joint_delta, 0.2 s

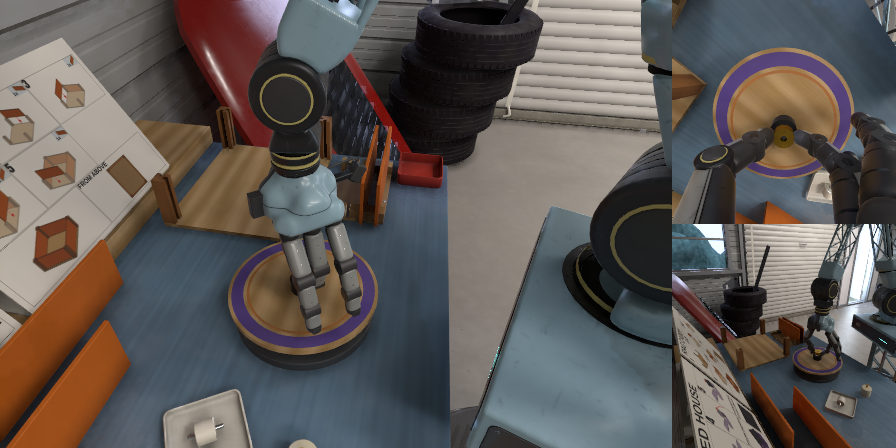R joints 14 16 30 139 -16 29 -120, 461 95 921, 0 0 -100, -86 51 0, 23, tips 0 -24 176, 30 95 176, 0 21 178, -30 95 176. Torso joints 474. Camera 188 466 1383, 39 -67 -64, -86 -51 0

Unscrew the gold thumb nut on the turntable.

R556507563500464509291485t500518493i500500500m500471486r500500500
